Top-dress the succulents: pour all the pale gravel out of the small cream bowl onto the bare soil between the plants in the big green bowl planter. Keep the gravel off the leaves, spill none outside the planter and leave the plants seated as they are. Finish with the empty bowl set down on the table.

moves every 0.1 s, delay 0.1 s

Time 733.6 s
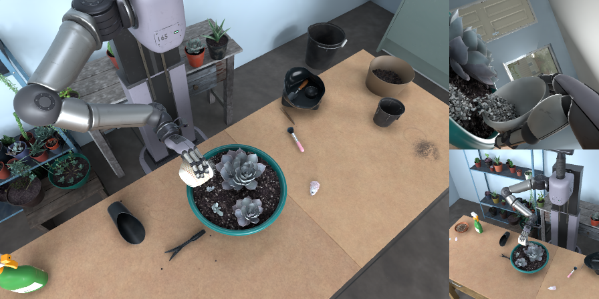C557 R477685350527572436562436455081t512495604i518592600m503586606r490588602e397623358

R496499486496500503500
R496498486496500504500
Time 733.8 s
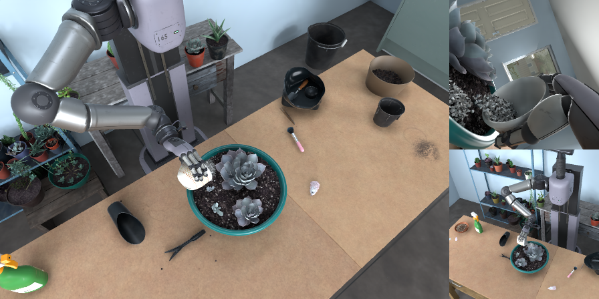C557 R476685348526571434564436457081t512495604i518592600m503586606r490588602e397622359

R497498486496500504500
R498498485495500504500
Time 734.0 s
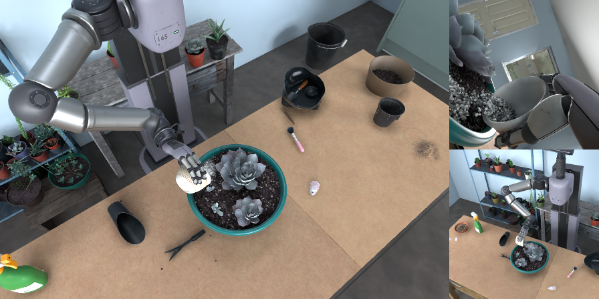C557 R475684345525570433565437458081t512495604i518592600m503586606r490588602e396621359

R499499485495500503500
R500499485495500503500e497500501
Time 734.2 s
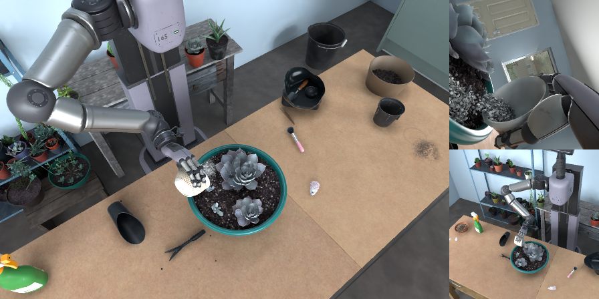C557 R475684342523568431566437460081t512495604i518592600m503586606r490588602e396620359

R501498485496500503500
R503498486496500503500
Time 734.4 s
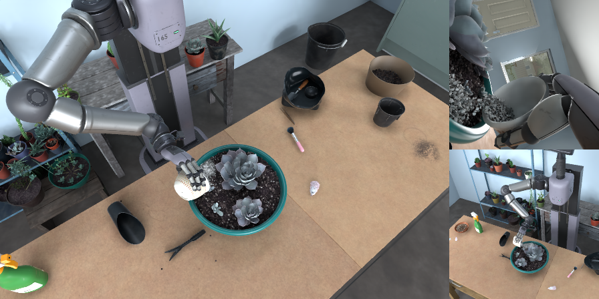C557 R475684340522567429567437461081t512495604i518592600m503586606r490588602e395620359

R504498487496501503500
R506498487495500504500
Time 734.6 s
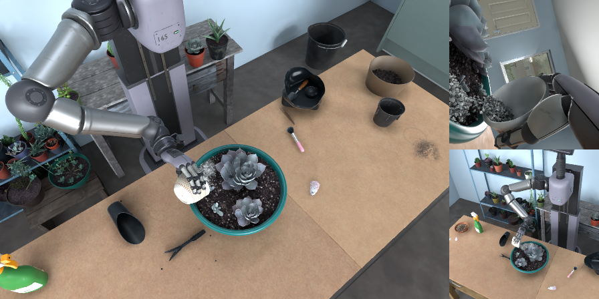C557 R475684337521566428568437463081t512495604i518592600m503586606r490588602e396620359

R507498489496500504500
R508499491496500504500
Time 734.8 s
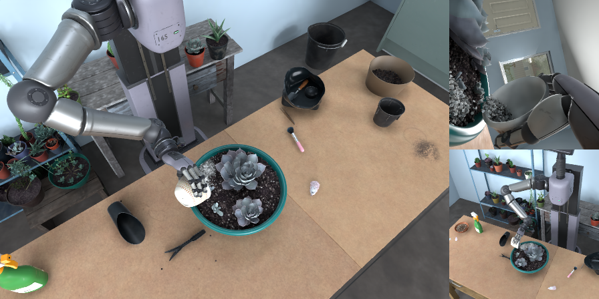C557 R476684335519564426570438464081t512495604i518592600m503586606r490588602e397620358

R508499493496500503500
R507499493495500503500
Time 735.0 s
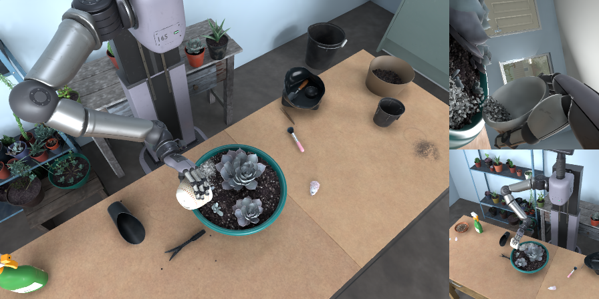C557 R477684333518563425571439465081t512495604i518592600m503586606r490588602e399620358

R507499494495500503500
R507499495495500504500
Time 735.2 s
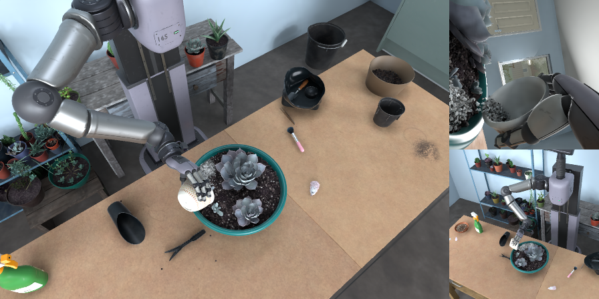C557 R479684332517561423572439467081t512495604i518592600m503586606r490588602e400620357

R507499497495500504500
R506499499494500505500
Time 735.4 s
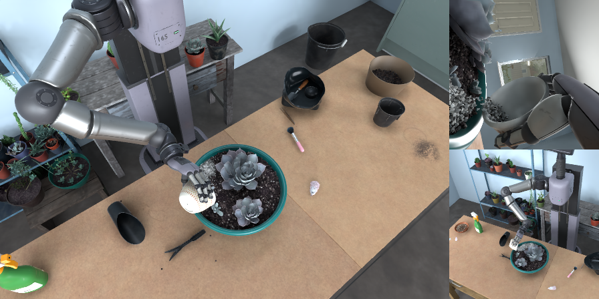C557 R480684331516560421573440469081t512495604i518592600m503586606r490588602e402620357

R505499500494500505500
R505499502493500506500
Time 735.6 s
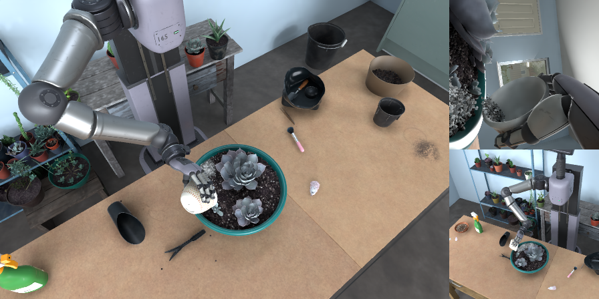C557 R480684331514557419575441471081t512495604i518592600m503586606r490588602e404620356

R505499503492500506500
R504499504491500507500
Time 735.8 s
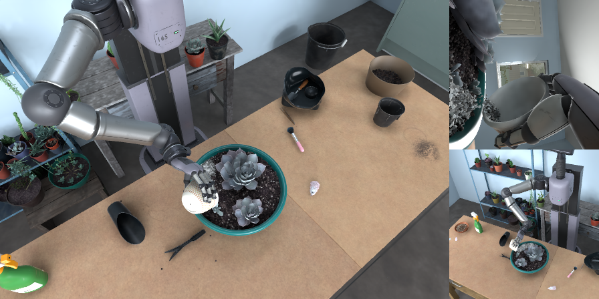C557 R481684331512554417577442473081t512495604i518592600m503586606r490588602e406620356

R504499505491500507500
R504499505492500507500
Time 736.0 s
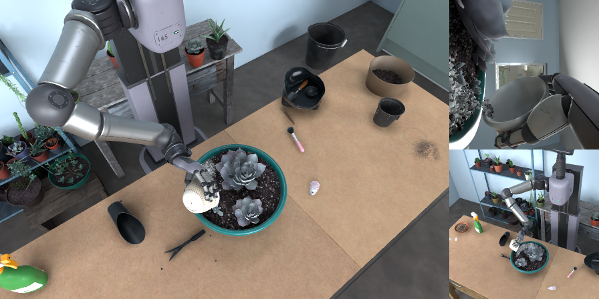C557 R482683331510550414579444476081t512495604i518592600m503586606r490588602e408621356

R503499504494500505500
hold
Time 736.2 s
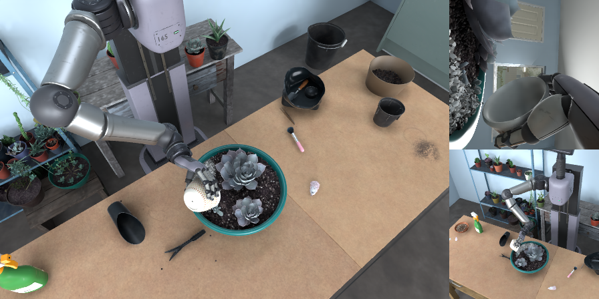C557 R482683332508547412581446479081t512495604i518592600m503586606r490588602e409621356

hold
hold
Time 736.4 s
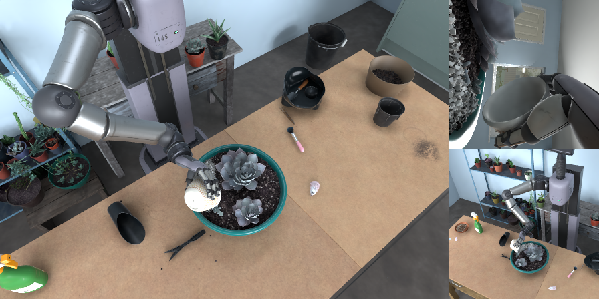C557 R482683332508546412582446479081t512495604i518592600m503586606r490588602e410621356

hold
hold
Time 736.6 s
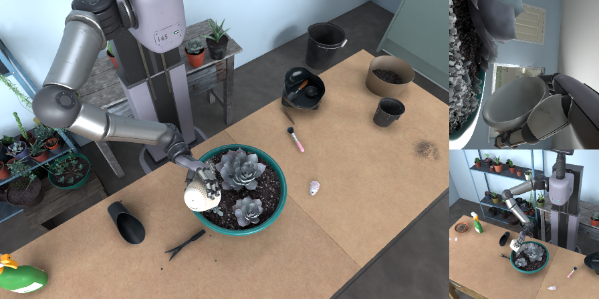C557 R482683332508546412582446479081t512495604i518592600m503586606r490588602e410621356

hold
hold
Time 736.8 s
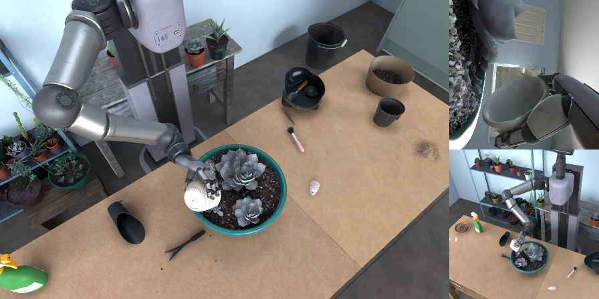C557 R482683332508546412582446479081t512495604i518592600m503586606r490588602e410621356

hold
hold
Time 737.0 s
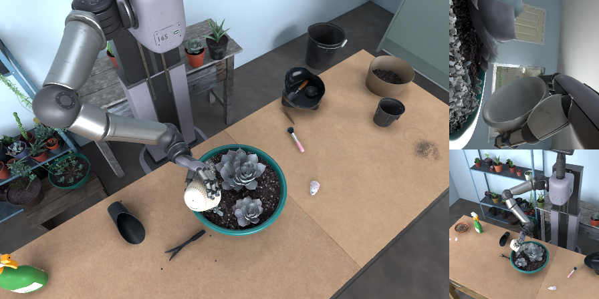C557 R482683332508546412582446479081t512495604i518592600m503586606r490588602e410621356

hold
hold
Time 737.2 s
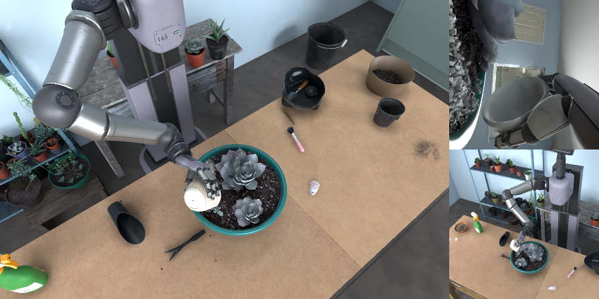C557 R482683332508546412582446479081t512495604i518592600m503586606r490588602e410621356

hold
R503492504505501495500
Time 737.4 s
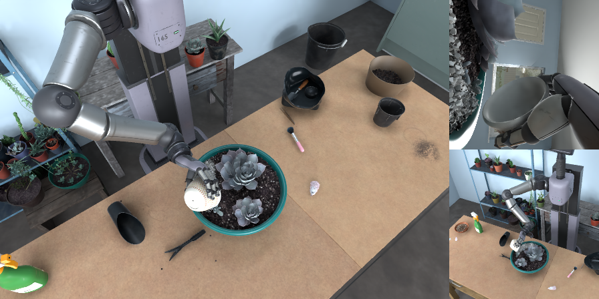C557 R482683332508546412582446479081t512495604i518592600m503586606r490588602e410621356

R507484508510502489500
R512477514517502483500e488497502
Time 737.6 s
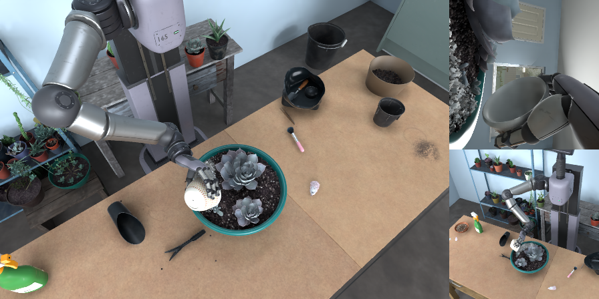C557 R483682333509550414579444476081t512495604i518592600m503586606r490588602e409620356

R517473520521502478500
R521473524524503475500
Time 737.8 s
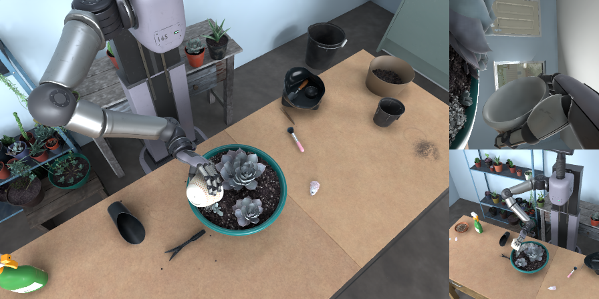C557 R485678336514558420572438468081t512495604i518592600m503586606r490588602e407620356

R524473528525503474500
R527476531525503474500
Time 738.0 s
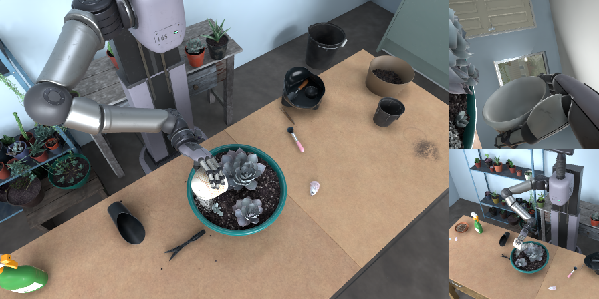C557 R489674340522566428562433458081t512495604i518592600m503586606r490588602e406619356

R530480534525503473500
R532484536525503473500i500488504
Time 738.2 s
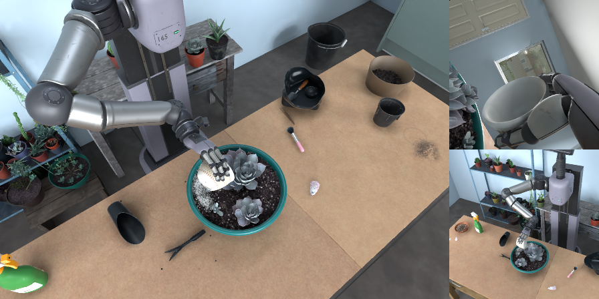C557 R494671346531572438551432447081t512495604i518592600m503586606r490588602e408620356

R534487538525503473500e522517500
R536491540526503473500
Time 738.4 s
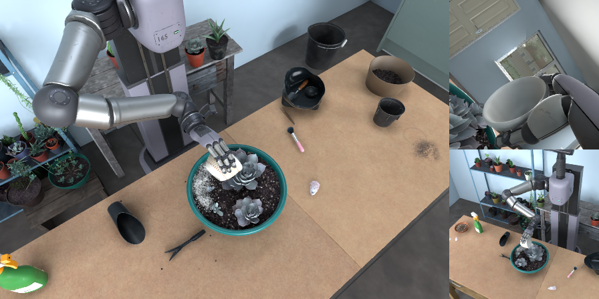C557 R500669352542574448539433437081t512495604i518592601m503586606r490588602e412622355

R537495542526503473500
R538501544526503474500
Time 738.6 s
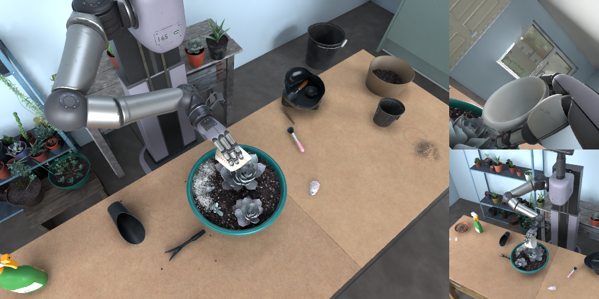C557 R506668359552574458528438426081t512495604i518592601m503586606r490588602e417626356

R539506546525503474500
R541512547525503474500e538539515
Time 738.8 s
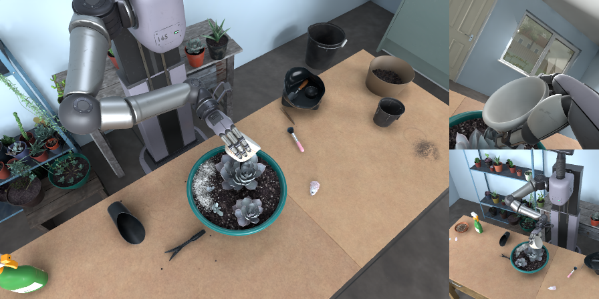C557 R513668366562571467518446417081t512495604i518592601m503586606r490588602e423630357

R542517547525503473500
R541525547525502474500
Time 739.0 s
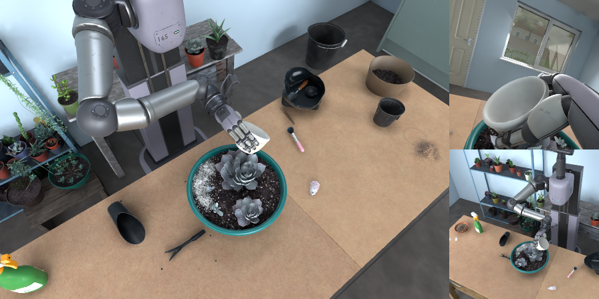C557 R520671374572565476509457410081t512495604i518592601m503586606r490588602e429637360

R539532546524502475500
R536540543522502477500
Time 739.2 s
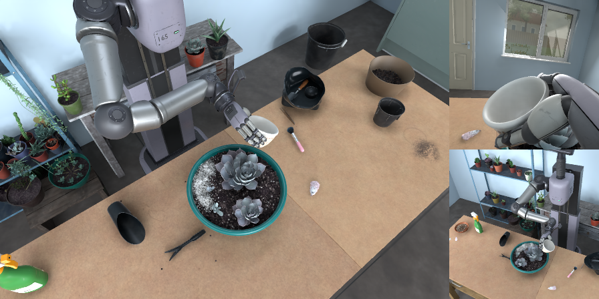C557 R527675381581557483502469405081t511495604i518592601m503586606r490588602e435644364

R533546539520502479500
R528553533517502482500e520541539
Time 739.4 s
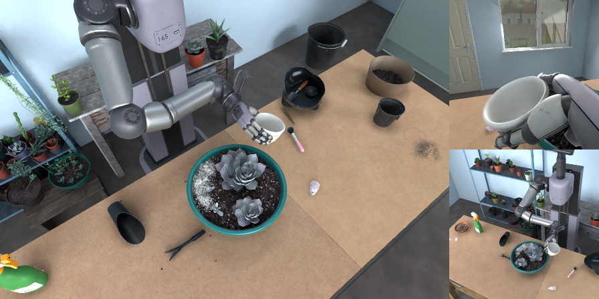C557 R533682388587548488498480402081t511495604i518592601m503586606r490588602e440651370

R523558528515502485500e515538540
R516561521512501488500
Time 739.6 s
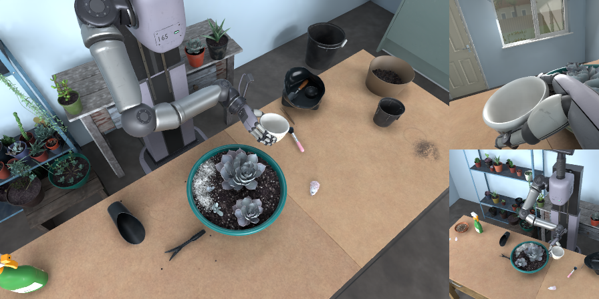C557 R538691393591540491495489401081t511495604i518592601m503586606r490588602e443658377

R511560515509501491500
R506551509506500494500
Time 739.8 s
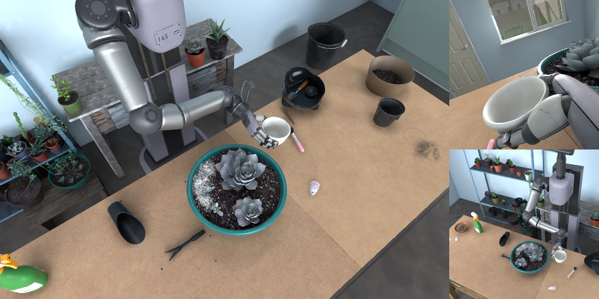C557 R540701396593535493494496400081t511495604i518592601m503586606r490588602e445663383

R503540505504500496500
R501530502t501520501
